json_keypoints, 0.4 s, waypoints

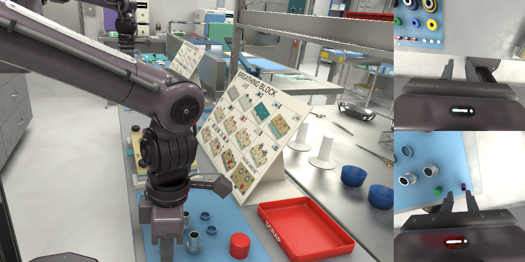R 373 -464 919, 0 0 -100, -19 -98 0, 29. L 368 387 1022, 0 0 -100, 0 -100 0, 27. Base. Camera 297 -837 1321, 27 87 -40, 96 -28 6
{"right": {"points": [372.5, -465.0, 1038.7, 377.4, -440.3, 918.9, 368.0, -488.6, 918.6]}, "left": {"points": [367.2, 386.9, 1141.7, 367.7, 363.6, 1021.7, 367.6, 410.4, 1021.7]}, "base": [0.0, 0.0, 0.000]}

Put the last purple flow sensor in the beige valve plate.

{"right": {"points": [371.1, -478.5, 1024.8, 376.1, -454.3, 904.9, 366.9, -502.7, 904.8]}, "left": {"points": [366.9, 388.3, 1141.3, 368.0, 364.3, 1021.4, 367.5, 411.1, 1021.2]}, "base": [-0.3, 0.3, 0.000]}
